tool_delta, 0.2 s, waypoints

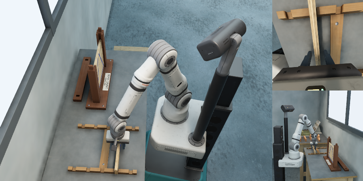R -73 1208 641, 0 100 0, -100 0 5, 41. Base. Camera 1242, 1 76 65, 100 -1 0

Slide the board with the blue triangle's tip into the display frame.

R500500500500500500460 B500500500
